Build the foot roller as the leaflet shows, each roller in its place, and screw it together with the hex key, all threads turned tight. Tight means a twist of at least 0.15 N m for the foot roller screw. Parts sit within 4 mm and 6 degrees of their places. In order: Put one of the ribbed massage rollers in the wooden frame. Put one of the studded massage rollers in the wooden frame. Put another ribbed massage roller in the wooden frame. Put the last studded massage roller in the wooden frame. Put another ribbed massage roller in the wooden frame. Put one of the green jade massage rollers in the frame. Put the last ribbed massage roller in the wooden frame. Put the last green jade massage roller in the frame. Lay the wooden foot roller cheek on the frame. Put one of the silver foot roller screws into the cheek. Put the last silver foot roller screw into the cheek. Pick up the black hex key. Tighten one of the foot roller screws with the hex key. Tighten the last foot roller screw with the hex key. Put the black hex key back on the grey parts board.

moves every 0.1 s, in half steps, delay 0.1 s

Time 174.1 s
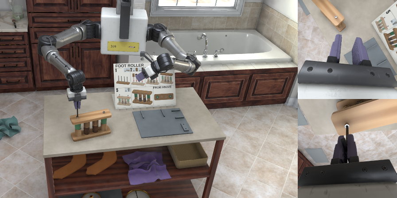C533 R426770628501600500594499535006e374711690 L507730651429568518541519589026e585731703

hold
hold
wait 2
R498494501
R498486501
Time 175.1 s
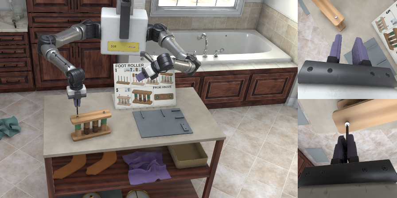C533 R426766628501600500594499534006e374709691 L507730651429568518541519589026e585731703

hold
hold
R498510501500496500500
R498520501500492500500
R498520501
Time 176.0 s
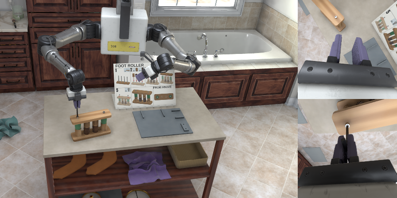C533 R425769628501600500593499538006e374711691 L507730651429568518541519589026e585731703

hold
R500504500
R500508500
R500510500
R500508500
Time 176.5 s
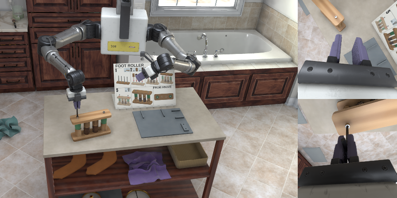C533 R425770628501600500593499538006e374711691 L507730651429568518541519589026e585731703

hold
hold
hold
R500498500501548502500
R500498500501596502500e504492498
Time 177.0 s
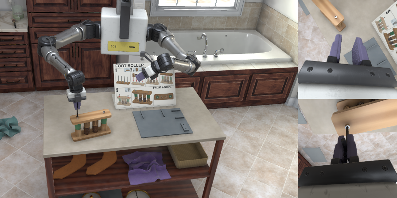C533 R425771628501600500594499535006e374712691 L507730651429568518541519589026e585731703

R498500501500620500500
R498500501498620501500
R500500500499622503500e504494498
R500500500501622502500
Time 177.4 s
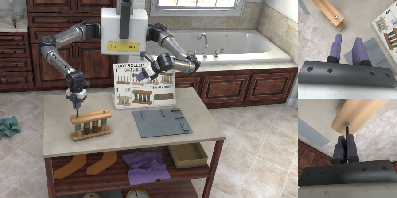C533 R425771629500600499589499454006e374711691 L507730651429568518541519589026e585731703

R500500500500622500500e504488498
R498500501498622501500
R500500500498620501500
R500500500500622500500
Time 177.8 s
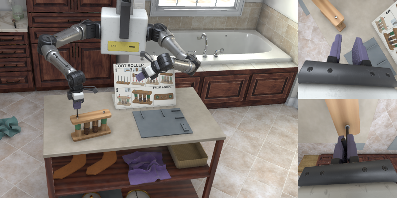C533 R426771629499600499521499402006e374710690 L507730651429568518541519589026e585731703

R500500500500622500500e504496498
R500500500500622500500
R498500501500620500500e504488498
R498500501500620500500
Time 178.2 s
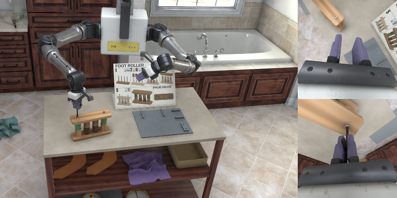C533 R426771629499600500439499421006e375709690 L507730651429568518541519589026e585731703

R500500500501622502500
R500500500501622502500e507494496
R500500500500622500500
R498500501500622500500
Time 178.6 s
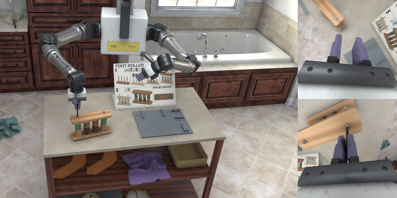C533 R426771628499600500400499496006e375707690 L507730651429568518541519589026e585731703

R498500501500622500500e502492499
R500500500501620502500
R500500500501622502500
R498500501498622501500e500494500
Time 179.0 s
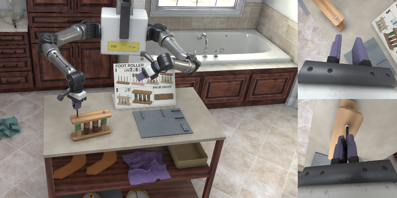C533 R426771628499600501433499574006e376706690 L507730651429568518541519589026e585731703

R498500501498622501500
R498500501500612500500e501486502
R500500500501572502500
R500500500501528502500
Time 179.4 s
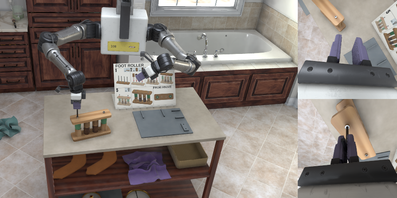C533 R425771628501600501508499600006e376704690 L507730651429568518541519589026e585731703

hold
hold
R498492501500500500500
R498486501500492500500
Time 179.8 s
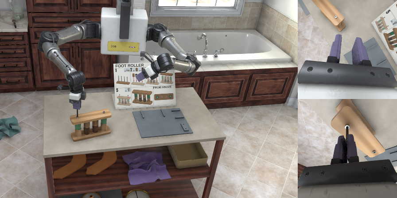C533 R426771628500600501513499599006e376704690 L507730651429568518541519589026e585731703

R500486500500452500500
R500494500500406500500
R502500499500382500500e498506501
R500502500500380500500
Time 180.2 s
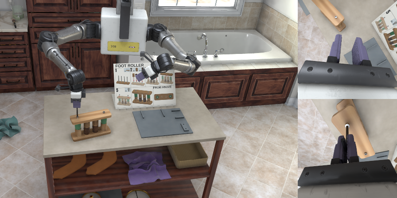C533 R425769628500600501470499595006e375705690 L507730651429568518541519589026e585731703

R500500500500378500500
R500500500502378499500e500504500
R500500500502378499500
R500498500500378500500
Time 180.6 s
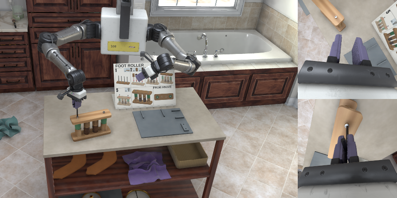C533 R425769628499600501407499538006e375706690 L507730651429568518541519589026e585731703

R501500502500378500500e496504502
R501500502500378500500
R500500500500378500500
R499500498500378500500e498506501
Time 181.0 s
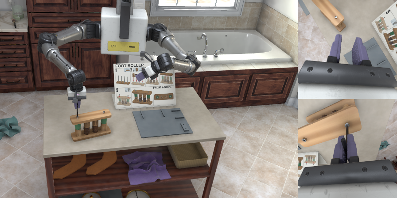C533 R426769629499600500412499452006e374708690 L507730651429568518541519589026e585731703

R500500500500378500500
R500498500500378500500
R498500501500378500500e496502502
R498500501500378500500
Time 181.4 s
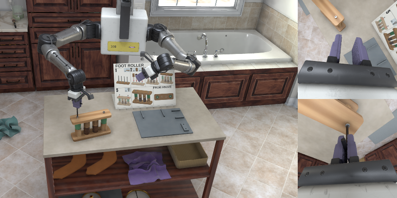C533 R425769629499600500481499402006e374709691 L507730651429568518541519589026e585731703

R500500500500376500500
R500502500500378500500e498506501
R500500500500378500500
R499498498500378500500e500502500
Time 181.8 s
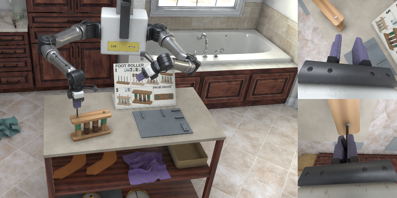C533 R425769629500600499563500423006e373710691 L507730651429568518541519589026e585731703

R499500498500378500500
R500500500500376500500e500500500
R500500500500376500500
R502500499500386500500
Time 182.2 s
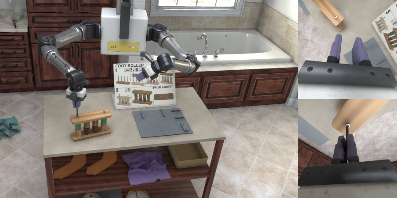C533 R425769629500600500600500500006e373710691 L507730651429568518541519589026e585730703

R500502500500426500500
hold
hold
R500498500500500500500
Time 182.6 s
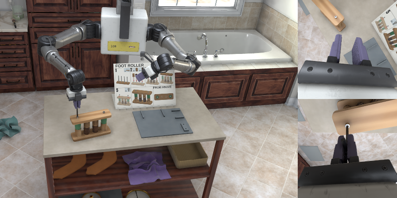C533 R425769629500600500591500542006e373712691 L507730651429568518541519589026e585731703

R500500500
R500504500
R502510499
R502512499
hold
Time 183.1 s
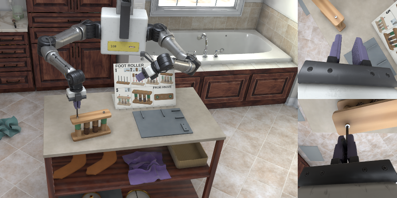C533 R425771629500600500591500542006e374712691 L507730651429568518541519589026e585731703

hold
hold
R500500500500548500500e502492499
R500500500500596500500
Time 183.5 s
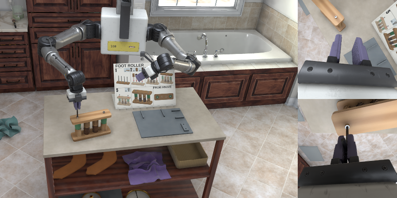C533 R425771629500600500592500540006e374712691 L507730651429568518541519589026e585731703

R500500500500620500500
R500500500500622500500e502494499
R500500500500624500500
R500500500501616502500
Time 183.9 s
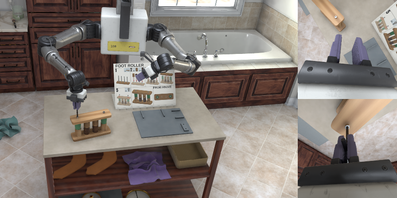C533 R425771629500600500591500457006e374711691 L507730651429568518541519589026e585731703

R500500500500590500500e502494499
R500500500500560500500
R500500500500544500500
R500500500500540500500
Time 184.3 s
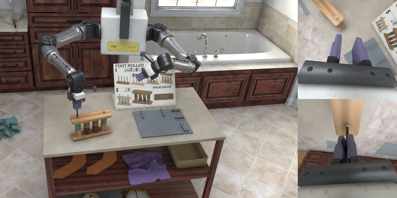C533 R425771629500600500552500414006e374710690 L507730651429568518541519589026e585731703

R500500500500540500500
R500500500500540500500
R500500500500540500500
R500500500500542500500
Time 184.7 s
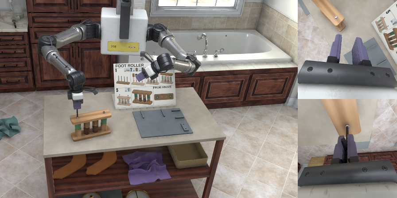C533 R425771629500600500525500403006e374711690 L507730651429568518541519589026e585731703

R500500500500540500500e502494499
R500500500500540500500
R500500500500540500500
R500500500500546500500
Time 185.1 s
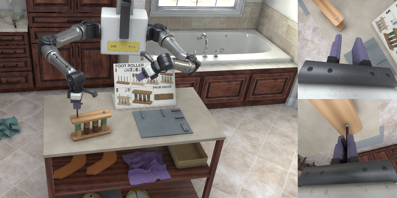C533 R425771629500600500495500400006e374710690 L507730651429568518541519589026e585731703

R500500500500572500500
R500500500500602500500e504492498
R500500500500618500500
R500500500500622500500
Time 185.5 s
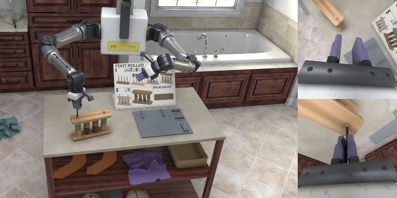C533 R426771629499600500441500419006e375709690 L507730651429568518541519589026e585731703

R500500500501622502500e505494497
R500500500500622500500
R500500500500622500500
R500500500498624501500e502494499
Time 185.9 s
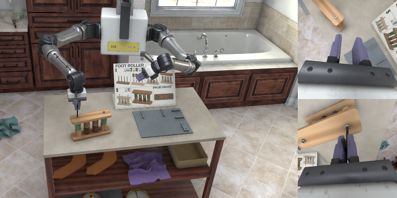C533 R426771628499600501400499494006e375709690 L507730651429568518541519589026e585731703

R500500500501624502500
R500500500501622502500e505492497
R500500500500622500500
R500500500498622501500e502492499
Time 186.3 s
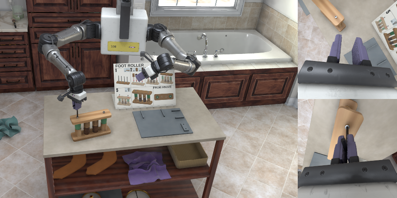C533 R426772628499600501432499573006e376707690 L507730651429568518541519589026e585731703

R500500500498622501500
R500500500498614501500e504488498
R500500500500574500500
R500500500500530500500
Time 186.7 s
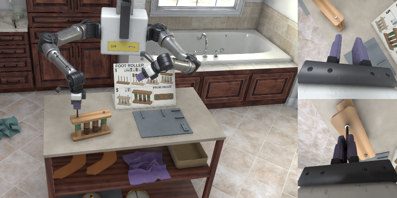C533 R426772628500600501508499600006e376705690 L507730651429568518541519589026e585731703

hold
hold
R500492500
R500486500500492500500
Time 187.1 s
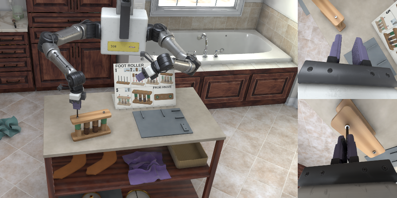C533 R426772628500600501513499599006e376705690 L507730651429568518541519589026e585731703

R500486500500452500500
R500496500500406500500
R500500500502384499500e500504500
R500500500502380499500
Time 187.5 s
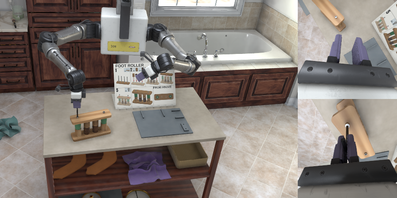C533 R426770628499600501469499595006e375706690 L507730651429568518541519589026e585731703

R500498500500378500500
R500500500500378500500e498504501
R500502500500378500500
R500500500500378500500
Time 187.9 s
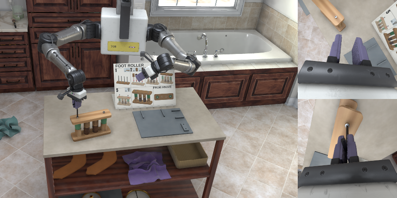C533 R426770628499600501407499537006e375707690 L507730651429568518541519589026e585731703

R500500500500378500500e496506502
R500498500502378499500
R500500500501376502500e500502500
R500502500500378500500
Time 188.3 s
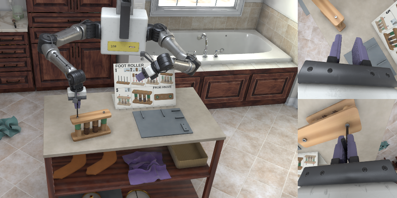C533 R426769628499600500412499452006e375708690 L507730651429568518541519589026e585731703

R500500500500378500500e498502501
R498500501500378500500
R500498500500378500500
R500500500502378499500e498506501
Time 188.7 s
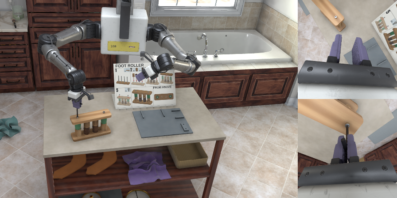C533 R426770629499600499481499402006e374710690 L507730651429568518541519589026e585731703

R500500500500378500500
R500500500500378500500e500498500
R498500501500378500500
R499500498500376500500
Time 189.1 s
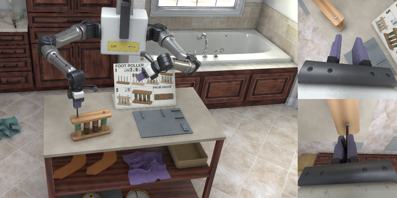C533 R425770629500600500564500423006e374710691 L507730651429568518541519589026e585731703

R499500498500376500500e498506501
R500500500500378500500
R500500500500378500500e500500500
R500500500502386499500
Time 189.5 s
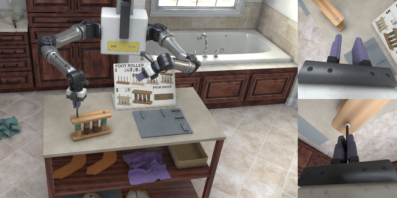C533 R425770628500600500600500501006e373711691 L507730651429568518541519589026e585731703

R500498500502426499500
hold
hold
hold
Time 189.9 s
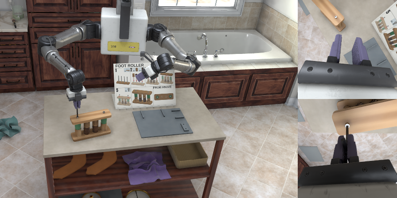C533 R425770629501600501590499543006e374712691 L507730651429568518541519589026e585731703

R500504500
R500508500
R502510499500498500500
R502508499
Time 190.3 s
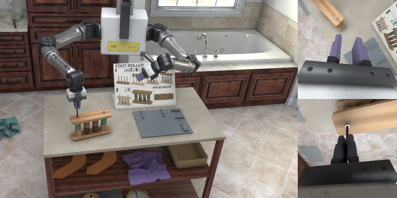C533 R425771628501600500590499543006e374712691 L507730651429568518541519589026e585731703

R500506500
hold
hold
hold
R500500500498550501500
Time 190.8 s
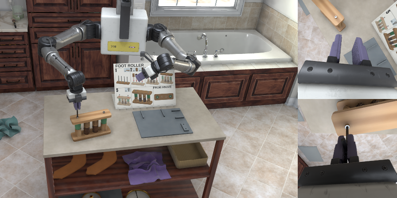C533 R425772628501600501590499543006e374713690 L507730651429568518541519589026e585731703

R500500500498598501500e500494500
R500500500500620500500
R500500500500622500500e502492499
R500500500500622500500
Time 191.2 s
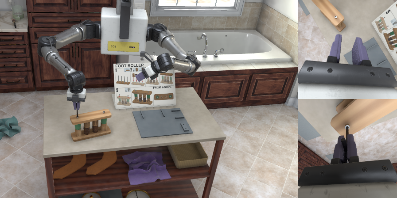C533 R425772628500600500598500479006e374712691 L507730651429568518541519589026e585731703

R500500500498624501500
R500500500500622500500e502494499
R500500500500624500500
R500500500500624500500
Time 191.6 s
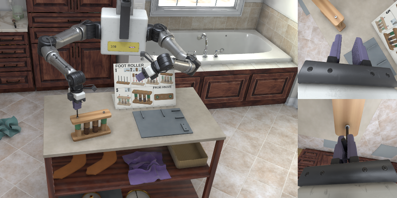C533 R425772629500600500545500411006e374711690 L507730651429568518541519589026e585731703

R500500500501622502500e505492497
R500500500500622500500
R500500500500624500500
R500500500500622500500e502498499
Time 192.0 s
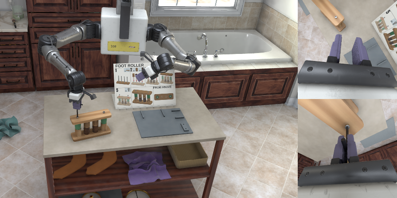C533 R426772629499600500460500408006e374710690 L507730651429568518541519589026e585731703

R500500500500622500500
R500500500500622500500e504490498
R500500500500624500500
R500500500501624502500
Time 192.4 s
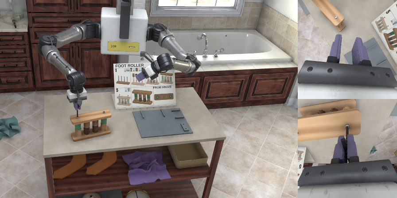C533 R426772628499600500404500473006e375709690 L507730651429568518541519589026e585731703

R500500500501624502500e505494497
R500500500498622501500
R500500500498622501500
R500500500498622501500e502492499
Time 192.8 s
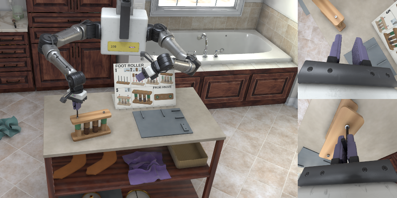C533 R426772628499600501418499557006e375708690 L507730651429568518541519589026e585731703

R500500500500624500500
R500500500500624500500
R500500500500614500500e502496499
R500500500500574500500
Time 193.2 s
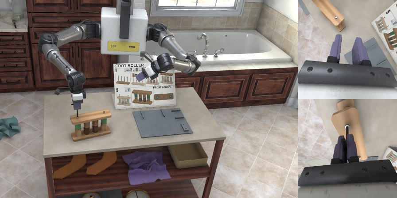C533 R426772628500600501492499600006e376707690 L507730651429568518541519589026e585731703

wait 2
R500500500500500500500
hold
R500498500
R500492500
